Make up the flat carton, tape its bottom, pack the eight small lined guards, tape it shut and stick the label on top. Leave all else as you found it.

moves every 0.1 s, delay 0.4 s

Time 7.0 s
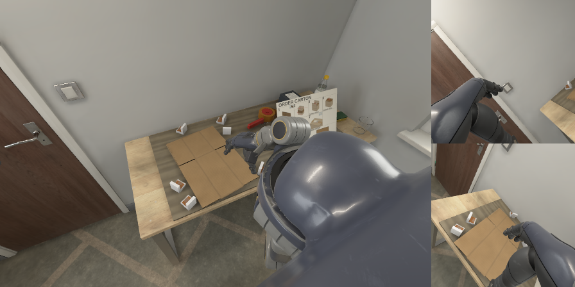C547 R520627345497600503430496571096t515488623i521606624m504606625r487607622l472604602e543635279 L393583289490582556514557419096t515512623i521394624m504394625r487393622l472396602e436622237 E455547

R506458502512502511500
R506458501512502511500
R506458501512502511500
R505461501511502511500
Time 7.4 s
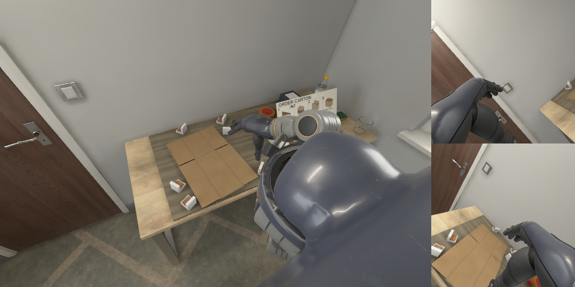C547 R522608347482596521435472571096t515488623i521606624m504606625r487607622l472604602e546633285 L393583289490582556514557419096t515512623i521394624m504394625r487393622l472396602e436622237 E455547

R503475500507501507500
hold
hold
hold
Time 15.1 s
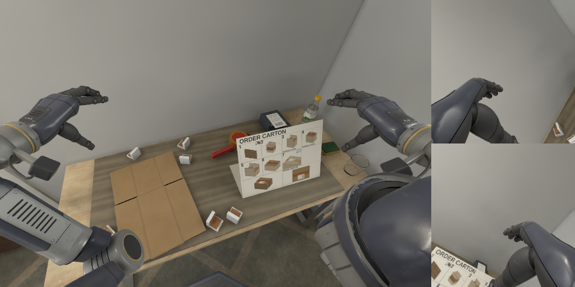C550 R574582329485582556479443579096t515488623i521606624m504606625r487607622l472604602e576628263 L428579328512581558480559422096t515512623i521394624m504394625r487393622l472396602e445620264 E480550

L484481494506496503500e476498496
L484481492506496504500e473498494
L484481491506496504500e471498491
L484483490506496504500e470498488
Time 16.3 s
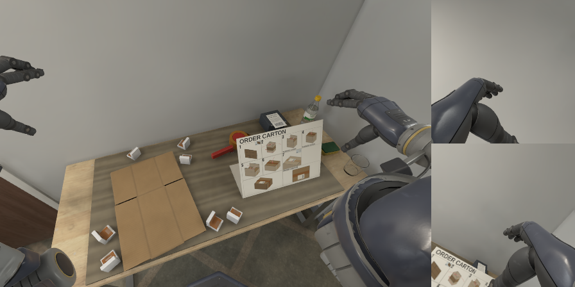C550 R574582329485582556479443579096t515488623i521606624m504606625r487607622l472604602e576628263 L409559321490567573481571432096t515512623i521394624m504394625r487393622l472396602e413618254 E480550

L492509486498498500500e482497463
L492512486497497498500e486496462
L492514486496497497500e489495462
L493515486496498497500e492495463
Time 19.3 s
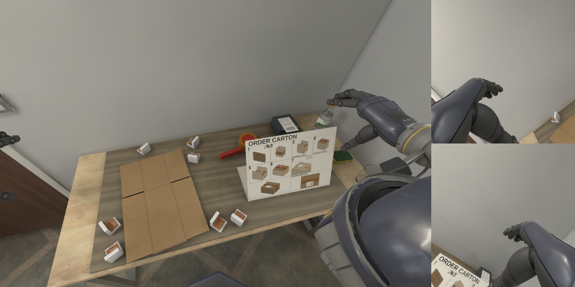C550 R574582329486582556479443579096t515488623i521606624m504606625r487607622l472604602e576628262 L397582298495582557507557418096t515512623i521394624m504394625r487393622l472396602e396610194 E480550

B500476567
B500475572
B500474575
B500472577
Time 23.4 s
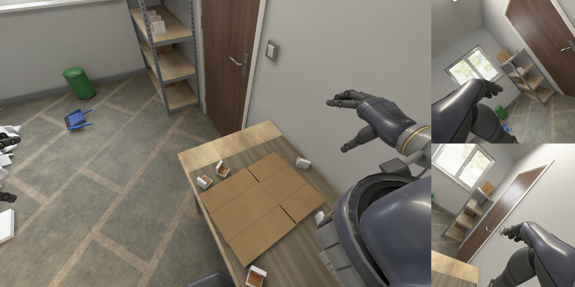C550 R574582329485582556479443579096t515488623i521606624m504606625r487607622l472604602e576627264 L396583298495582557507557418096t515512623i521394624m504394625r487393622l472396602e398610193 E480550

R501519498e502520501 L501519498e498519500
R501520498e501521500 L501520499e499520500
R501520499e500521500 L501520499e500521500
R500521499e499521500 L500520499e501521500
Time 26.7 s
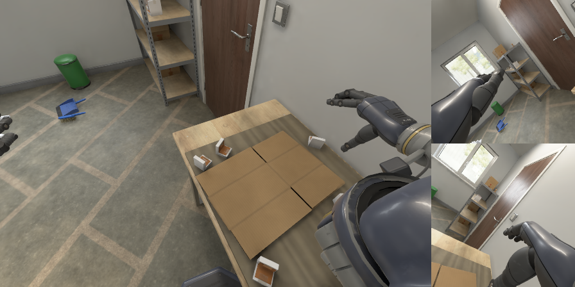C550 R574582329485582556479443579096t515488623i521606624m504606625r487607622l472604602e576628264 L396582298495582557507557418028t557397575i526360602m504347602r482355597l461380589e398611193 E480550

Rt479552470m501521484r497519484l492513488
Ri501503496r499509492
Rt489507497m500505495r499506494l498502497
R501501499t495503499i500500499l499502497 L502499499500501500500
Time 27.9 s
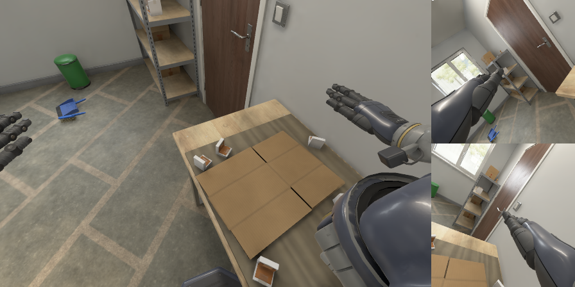C550 R576588331481587546485451586028t556604574i527640601m504653602r483642601l461620589e576628265 L404582296501584555494555416028t555397575i526359601m504347602r482355597l461380589e395608193 E480550

R512527510485505509500 L529499494496517502500
R512527511486505508500r500499500 L530499495496518502500i500501500
R512526511486505508500r499503496 L530502495496518502500i500497496
R511526510485504509500 L528505495496518502500
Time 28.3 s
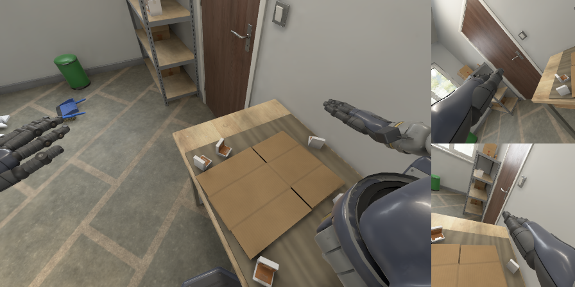C550 R582601336469592524499474597028t556604574i527640601m504653602r483642601l461620589e578627266 L420582294513588547466548419028t555397575i526359601m504347602r482355597l461380589e390603196 E480550

R511527509485504509500 L526509495496517503500
R512527510485505509500e509493506 L525514495497516502500e496498516
R512527510485505508500r500503496e510492507 L523523495497513501500
R512527510486505508500e509492509 L521532496498509501500
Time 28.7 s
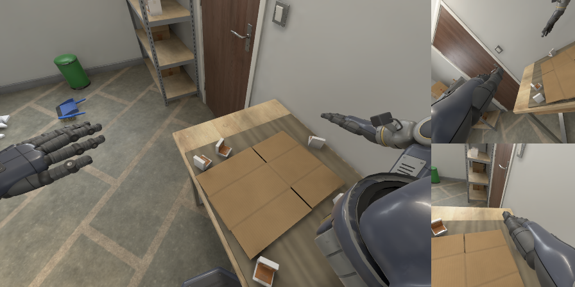C550 R586613340458590506508497600028t555604574i526640601m504653602r483640603l461620589e580625269 L433582291521591537444542428027t555397575i526361603m504347602r482355597l461380588e384599203 E480550

R511527510486505509500r500499500e509491511 L518541496499507501500i500501500
R511527510485505509500r500503496 L515547496499507501500i501497496
R510526509486504507500 L513550497498508501500
R509523507488504506500i500499500 L513551497498507501500e524522488
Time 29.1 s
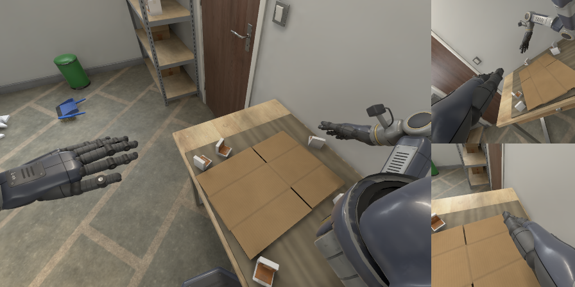C550 R591625344445583488513523597028t556604574i526641601m504653602r482642601l461620589e584622272 L444589289525593526427536441028t555397575i526359601m504347602r482355597l461379588e383599209 E480550

R506514504493503504500i500503496 L513551497499507501500e522517487
L512550496499507502500i500497496l499498497e519513489
L511550496498507502500i500501500e516510492
L512551496498507501500i500497496e512507495
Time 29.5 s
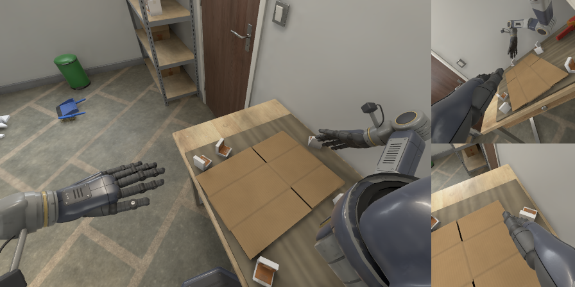C550 R595637349433570475515546588028t556604574i526641601m504653602r483641602l461620588e588617278 L452609288526594521420533450028t555397575i527360601m504347602r482355597l461379588e393611206 E480550

R499499499 L512551497499508501500
L512551497499508501500
Ri500499500 L513550497498507501500
Ri501503496 L512548497499506501500i500501500
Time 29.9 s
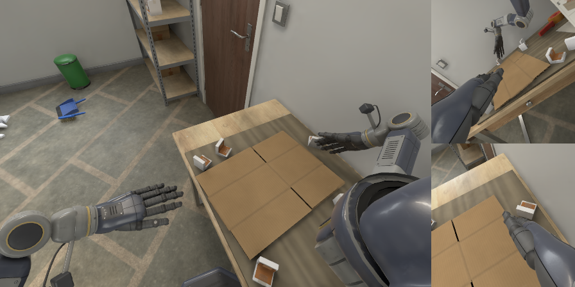C550 R597641350430566472515552584028t555604574i526641601m504653602r483642601l461621588e589616280 L457632287526595516415530458028t555397575i527360601m504347602r482355597l461379588e401618201 E480550

L507531498500504501500i500497496
L502510498500502500500
Rl499502497 L500500498
Ri500503496
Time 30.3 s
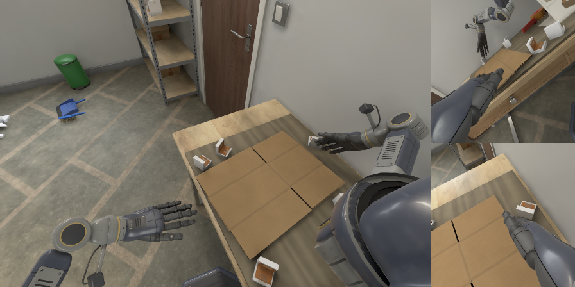C550 R596641350430566472515552584028t555604574i526641601m504653602r483642601l461621588e589616280 L463652286527596511410529466028t555397575i526359600m504347602r482355597l460379588e405620202 E480550

Ri500499500 Li500501500
Ri500503496
L499499500i501497496
hold
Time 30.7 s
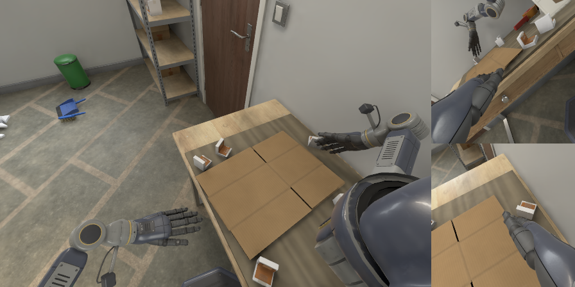C550 R596641350430566472515552584028t555604574i527641600m504653602r483642601l461621588e589616280 L465663285526596508408528471028t555397575i526359600m504347602r482355597l460379588e406621203 E480550

hold
Ri500499500r500499500
Ri500503496r499503496e507497494
Re515492488 Li500497496
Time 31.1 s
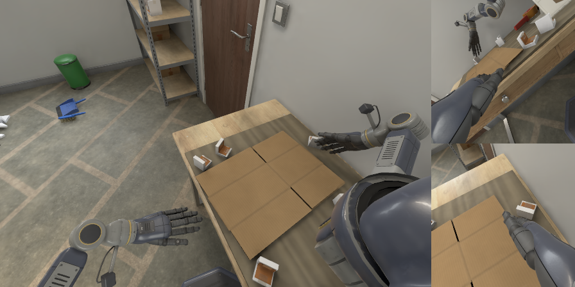C550 R596641350430566472515552584028t555604574i526641601m504653602r483642601l460621588e589616280 L465663286526596508408528471027t555397575i526361602m504347602r482355597l460379588e406621203 E480550

Re518489486
R500499499e518488486
Ri500499500r500503496e519487487 L499500499
Ri501502497e518485487
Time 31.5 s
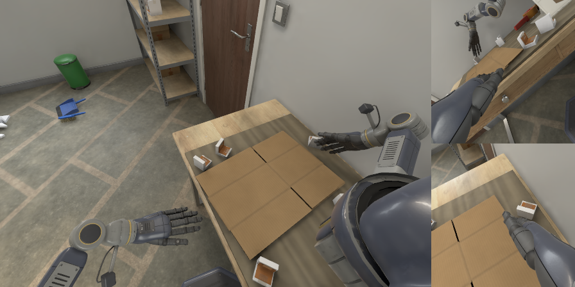C550 R596641350430566472515552584028t555604574i526640602m504653602r483641603l460621588e590615279 L465663285526596508408528471028t555397575i527360601m504347602r482355597l460379588e406621203 E480550

Ri501503496e518483488
Re518481489
Re517480490
Re516478491
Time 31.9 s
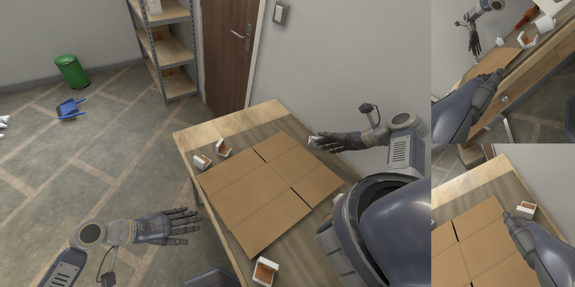C550 R596640350431566472515552584028t555604574i526640601m504653602r482642601l460621588e598610273 L465663286526596508409528471028t555397575i526360601m504347602r482355597l460379588e406621203 E480550

Ri500503496e516476493
Re515474494
Re514473496
Re513471498
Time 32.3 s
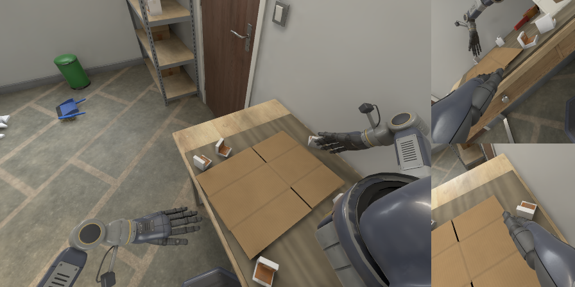C550 R596640350430566472515552584028t555604574i527640601m504653602r483642601l460621588e606602268 L465663286526596508408528471028t555397575i526360601m504347602r482355597l460379588e406621203 E480550

Re511472500
Re509472501
Re506478502
hold
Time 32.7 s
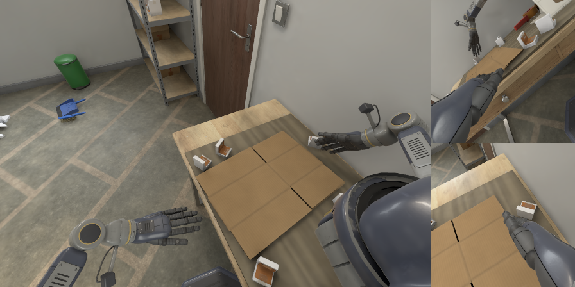C550 R596641350430566472515552584028t556604574i526640601m504653602r483642601l460621588e612590266 L465663286526596508408528471028t555397575i526360601m504347602r482355597l460379588e406621203 E480550

hold
R499506498 Ll500498497
R500513498
R500516499
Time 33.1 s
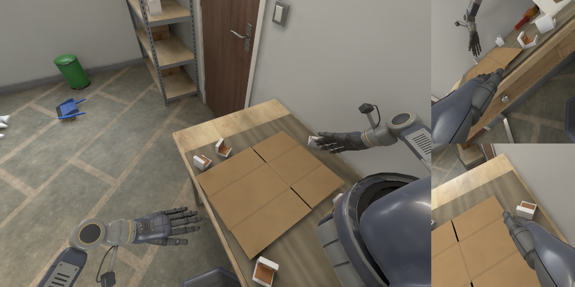C550 R596641350430566472515552584028t555604574i526640601m504653602r483642601l460621588e616579266 L465663286526596508408528471028t555397575i526360601m504347602r482355597l460379588e406621203 E480550

R500515500
R500515499e498505504
R500515499
R500514499
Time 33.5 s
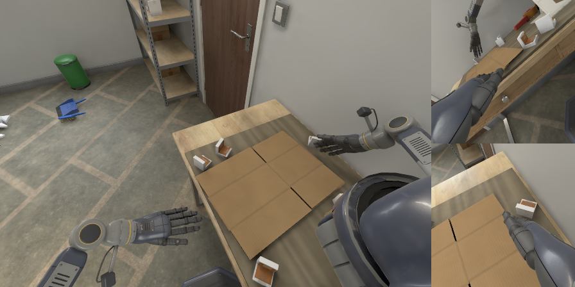C550 R597644350430566472515552584028t555604574i526640601m504653602r483642601l460621588e616580266 L465663286526596508408528471028t555397575i526359601m504347602r482355597l461379588e406621203 E480550

R500513499
R500508499l500502497
R499506498r496503495 Li500501500
Rr496504495 Li500497496
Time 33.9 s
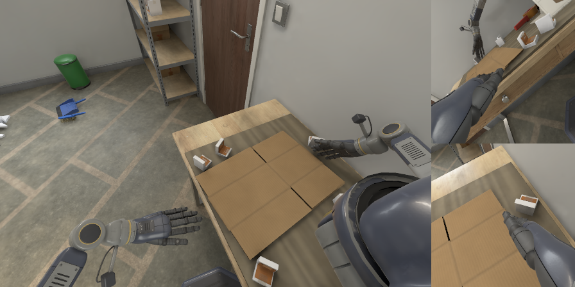C550 R597651350430566472515552584028t555604574i526640601m504653602r483642601l460621588e615583268 L465663286526596508409528471028t555397575i526359601m504347602r482355597l461379588e406621203 E480550

Rr495504494
R498503499r494504494
R495500497r494504493
R489497493r493504493
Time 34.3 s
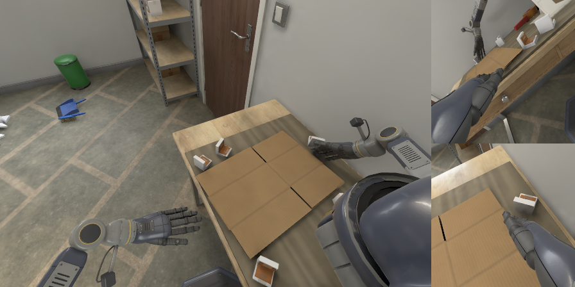C550 R597654351431567474516550585028t555604574i526640601m504653602r487642601l461621588e614585269 L465663286526596509409528471028t555397575i526360601m504347602r482355597l461379588e406622204 E480550

R477496484r493502494e503497485
R469494478r494501495e504495478 Li500501500
R479484483e504492484 Li501497496
R495475495r500499501e504488495
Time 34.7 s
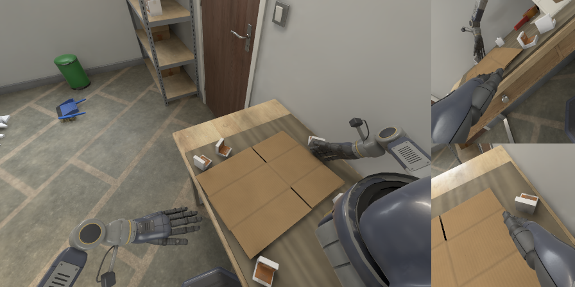C550 R596653350431568474516550585028t555604574i526641601m504653602r485645598l461621588e614585267 L465663286526596508409528471028t555397575i526359601m504347602r482355597l461379588e406621204 E480550

R502481501r504498504
R501493500i500499500
R500498499i500503496r503498504
Li500501500
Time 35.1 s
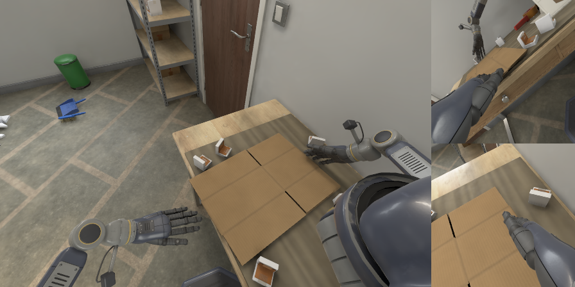C550 R587650343431567473516551585028t555604574i526641601m504654602r478646593l461621588e616583259 L465663286526596508408528471027t555397575i526361602m504347602r482355597l461379588e406621203 E480550

Rr500500501 Li500497496
Rr500501499
R501501503497501501500 L501505500
R504503509490503502500 L505514502
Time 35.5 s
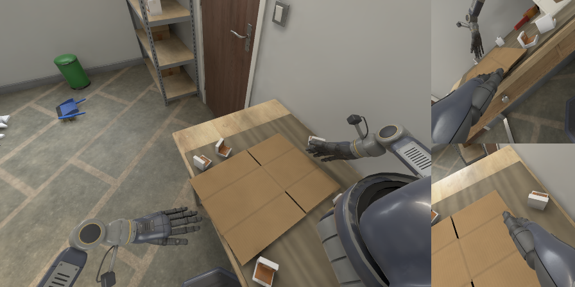C550 R588646344430566472515552584028t555604574i526639602m504654602r482644598l461621588e616581259 L465663286526596508408528471028t555397575i527359600m504347602r482355597l461379587e406621203 E480550

R505504514485505502500i500499500 L508520503i500501500
R505505516484506502500i501503496 L508522504i500497497
R504504513486506502500 L507521503
R501503508489505501500 L508517503
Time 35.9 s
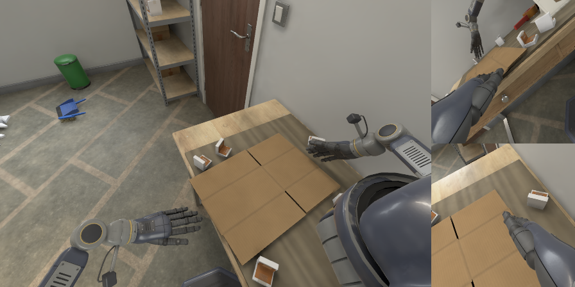C550 R588646345429564470516555582028t555604574i526641601m504654602r482645597l461621588e617581261 L466665286526596509408528471028t555397575i526359600m504347602r482355597l461379587e406622204 E480550

R497501502493503500500 L508511504i500500499
R494503496i500503496 L509505505i500500499l499497497
R493504495i500499500 L508501505i500500499
R494505495i500503496r498500501 L507500504i501497496
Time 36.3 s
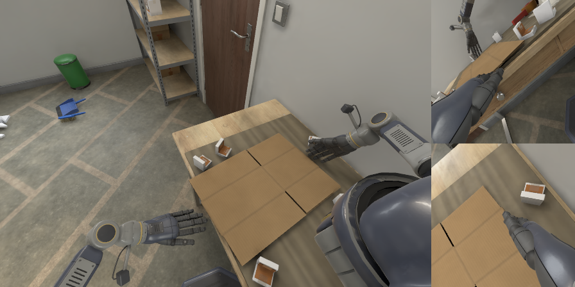C550 R590648350425555464519571568028t555604574i527640601m504654602r483645597l461621587e614579275 L469673287526596508409528471029t555397575i526358600m504347602r482355597l461378587e409624205 E480550

R495506496498499502500m498498503 L506500504l500501500
R495507496m498497504 L506500504m501500500
R495507496m497496504r498497503 L507498504
R496507496i500499500r498496504 L507495504i500497496
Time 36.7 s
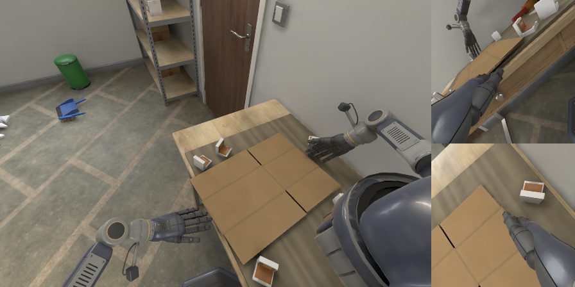C550 R589647351424555464523574564028t555604574i526639602m506655600r483646596l461621587e614578278 L473676290526596508408528471028t555397575i526360602m504347602r482355597l460376584e412626209 E480550

R496508496i500503496r498497503 L508492504
Rm497496505r498498501e497504506 L508490504m497496497
L508488504m496494494e505503504
Rm496495505l499503497 L508486504m495491491
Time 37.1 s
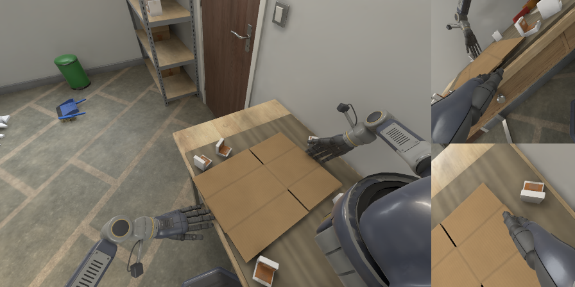C550 R589648352425556465524573564030t555604574i526641600m506656599r483646596l461622587e615579278 L475676292527596509409528471028t555397575i527360601m506348603r482355597l460378585e414627211 E480550

Ri500499500m496493507r497498502 L507485503m495490488
Ri501502497m496493508r498496505 L507485503m494489488
R493507494i501503496m496492510r498495506l500499500 L505484501m493489487
R489507491m496491511 L503481499m493489486
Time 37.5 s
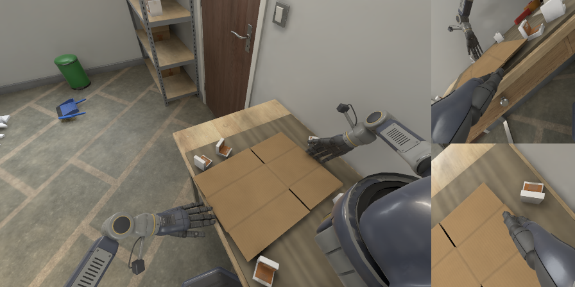C550 R589648352426557466525572565030t555604574i526641600m505657598r483646595l461622587e615578277 L477672294527596509409528471025t555397575i526360601m508354611r482355597l460377585e415628212 E480550

R482506487m497492509r498495506l500499501 L498477497m493489486
R474506482m497491511r498494507e501503494 L492472494
R474505481i500503496m497489513r498492510 L491476493m495494491
R480505485m498489513 L496488495m496496494
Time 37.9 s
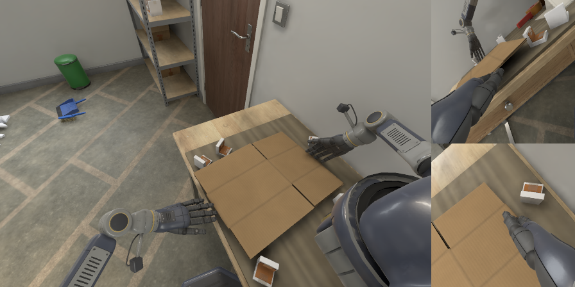C550 R589648352426558466525571565030t555604574i527640601m504658597r482647594l460623585e615578277 L478665294527596509409529471026t555397575i526359601m506351607r482355597l460377585e415628213 E480550

Rm499488515r499489513
R490505492m499487516r500488514 Lm497496494
Rm500485518r500489513 Li500501500m497497496
Rm500483519 Li500497496m498498497
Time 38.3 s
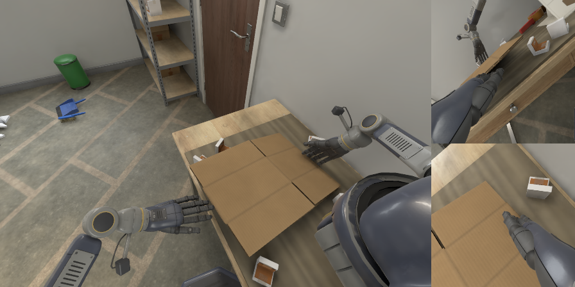C550 R583648348426559466526571566032t555604574i526640601m503660593r481650590l460623585e616577273 L474655291528596509409529471030t555397575i526359601m503344598r482355597l460377585e411626211 E480550

Rm500481520r500489513
Rm500480520r500488514 Lm498500500
Rm500480520r500487514 Lm498500500
Rm499481518r500489511 Lm498500500
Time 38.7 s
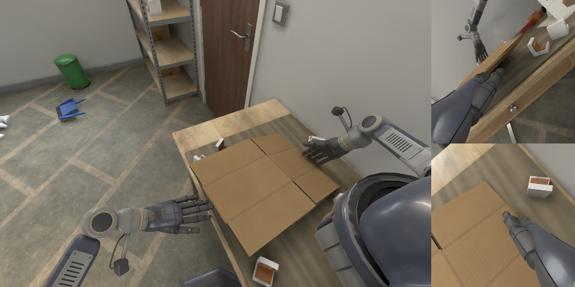C550 R583648348426559467527571566031t555604574i526640601m503659594r481650591l460623585e616577272 L474655291528596509409529471030t555397575i526361603m503341595r482355597l460377585e411626211 E480550

Rm499482516 Lm498501502
R487505490 L500497499i500501500m499502502
R478504484 L497486497i501497496m499503504
R469503479 L495476495
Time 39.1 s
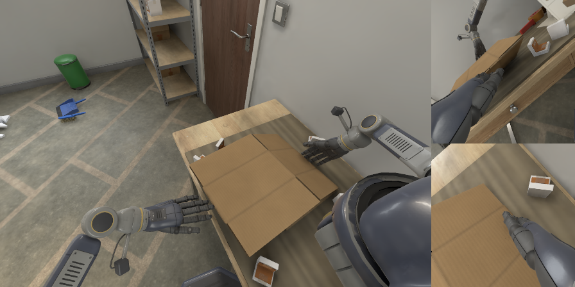C550 R583648348426558467526571566028t555604574i526640601m504654601r482644598l460623585e616577272 L474655291528596509409529471031t555397575i526359601m503343596r482355597l460377585e411626211 E480550

R464502475r500493507 L496471495m497504504
R463501475r500494506e500504493 L498472497m497504505
R463501475e501500493 L502474500i500497496m497505506
R463500476 L506477502i500501500
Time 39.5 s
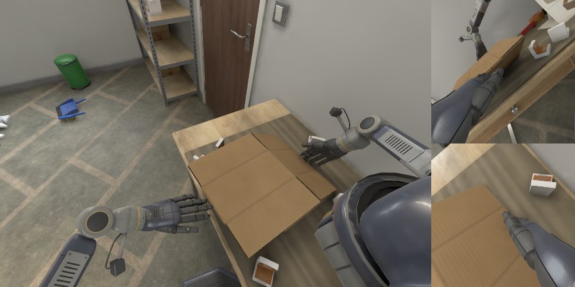C550 R580648346426558467526571566028t555604574i526640601m504652603r482643600l460623585e616577270 L473651291528595510409530471029t555397575i526360602m505345599r482355597l460377585e410625210 E480550

R464499479495498507500m500485514r502495505 L510481505i500497496m497506507
R464497484494498509500 L513485508
R466496492492498513500m501488511 L515491509m497508509
R469495498490498515500m501488510r502498501 L514496508m498509510
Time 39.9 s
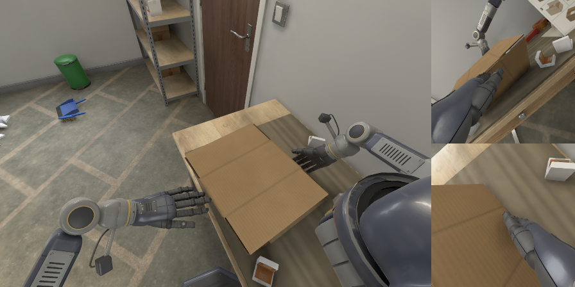C550 R569648339426557466525572565027t555604574i526640601m503652604r481642601l460623585e617576266 L472639290529595510409531471030t555397575i527359600m505343598r482355597l460377585e408624213 E480550

R480496499m501490508r501500499 L508500504i500501500m499509511
R490498497497499505500m501493506r500507493 L502502500i500497496m500509511
R496499496499499503500m501496503r499507493 Lm500510511
R497499496m501497502r499506495 Lm501511512
